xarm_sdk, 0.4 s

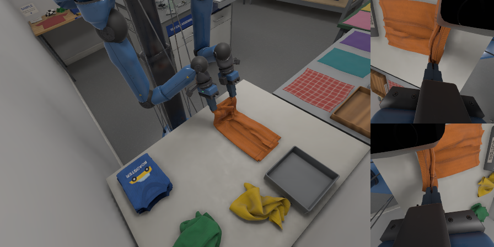R 333 15 131, 33 0 -94, 94 0 33, 4. L 336 148 130, 33 0 -94, -94 0 -33, 3. Base. Camera 790 -385 796, -56 28 -78, 61 78 -16
right.set_servo_cartesian([333.4, 14.6, 130.7, 160.6, 0.1, 90.0])
right.set_gripper_position(38)
left.set_servo_cartesian([336.1, 148.4, 130.0, -160.7, 0.0, -89.9])
left.set_gripper_position(29)
base.move(0.0, 0.0, 0.0)

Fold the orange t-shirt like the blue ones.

right.set_servo_cartesian([381.4, 16.7, 151.8, 154.5, 0.0, 89.9])
right.set_gripper_position(55)
left.set_servo_cartesian([383.9, 150.1, 152.1, -154.5, 0.0, -89.9])
left.set_gripper_position(0)
base.move(0.0, -0.1, 0.0)
